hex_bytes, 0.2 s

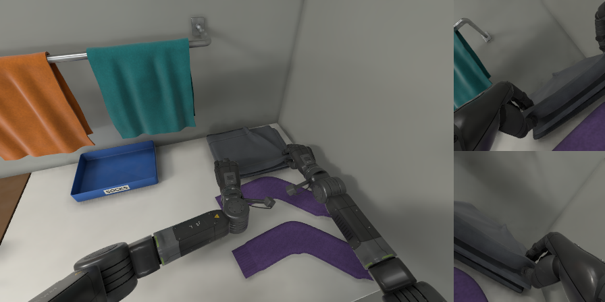R 225 589 546, -17 74 65, -19 -67 71, 7, tips 16 36 123, 21 58 127, 5 58 126, -13 58 123, -30 61 111. L 11 587 476, -9 74 67, 10 68 -73, 9, tips 16 -34 123, 22 -57 127, 4 -59 126, -13 -57 123, -28 -84 110. Base. Head -6 45. Camera 1447, 0 71 70, 100 0 0

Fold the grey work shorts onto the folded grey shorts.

8008008008008008008A17FF7758027FF8887DD7F283C7E481F80E7E48188337F780080080080080080084D80389280C7FC77D7ED8077C37E67F67A17F17F27EF7ED800800800800800
